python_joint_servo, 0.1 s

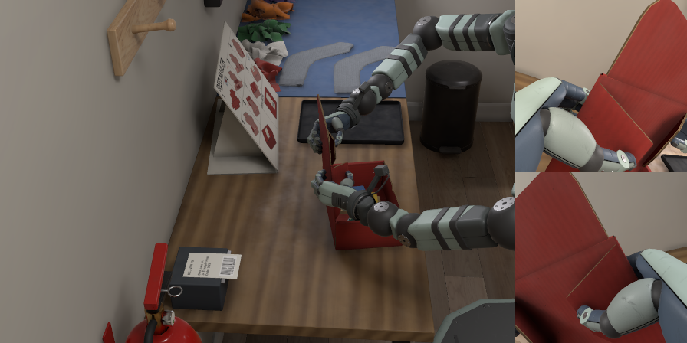R joints 68 51 85 100 -12 -4 -23, 557 -48 180, 0 99 -15, 100 0 0, 22, tips 13 23 103, 18 58 105, 3 59 104, -10 58 102. L joints 79 53 68 99 -22 -8 -17, 554 79 179, -1 -99 -14, -100 1 0, 41, tips 12 -4 105, 17 -58 105, 3 -57 105, -10 -55 102. Torso joints 715. Base. Camera 634 1405 1105, 5 -82 -57, -100 -3 -5
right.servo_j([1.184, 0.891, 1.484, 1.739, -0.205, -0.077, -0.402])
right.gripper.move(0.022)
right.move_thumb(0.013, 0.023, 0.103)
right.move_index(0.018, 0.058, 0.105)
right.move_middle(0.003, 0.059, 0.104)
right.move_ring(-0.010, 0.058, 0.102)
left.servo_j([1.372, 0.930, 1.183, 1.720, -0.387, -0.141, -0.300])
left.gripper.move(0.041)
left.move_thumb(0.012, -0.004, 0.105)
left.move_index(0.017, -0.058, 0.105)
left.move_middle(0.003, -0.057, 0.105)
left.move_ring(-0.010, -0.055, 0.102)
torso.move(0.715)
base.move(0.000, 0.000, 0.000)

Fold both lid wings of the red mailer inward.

right.servo_j([1.187, 0.881, 1.485, 1.726, -0.203, -0.079, -0.398])
right.gripper.move(0.009)
right.move_thumb(0.013, 0.032, 0.102)
right.move_index(0.018, 0.050, 0.103)
right.move_middle(0.003, 0.055, 0.104)
right.move_ring(-0.010, 0.057, 0.102)
left.servo_j([1.372, 0.922, 1.185, 1.712, -0.387, -0.138, -0.296])
left.gripper.move(0.030)
left.move_thumb(0.013, -0.012, 0.104)
left.move_index(0.017, -0.055, 0.105)
left.move_middle(0.003, -0.054, 0.104)
left.move_ring(-0.010, -0.052, 0.102)
